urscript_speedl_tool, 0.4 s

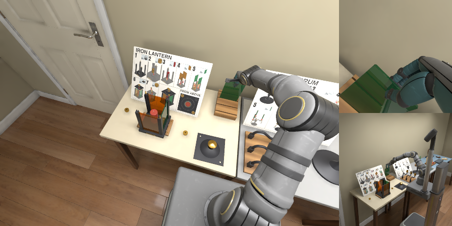R 346 592 578, 3 99 10, 30 -11 95, 0, tips 13 33 104, 21 44 105, 6 44 105. Base. Head 16 56. Camera 748, 0 83 56, 100 0 0

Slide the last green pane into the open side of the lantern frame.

speedl(in_tool([0.020, 0.008, -0.186, 0.00, 0.05, -0.35]), a=5)
rq_move(253)
set_thumb([0.000, 0.000, 0.000])
set_index([0.000, 0.000, 0.000])
set_middle([0.000, 0.000, 0.000])
set_base([0.000, 0.000, 0.000])
set_head([0.00, 0.00])
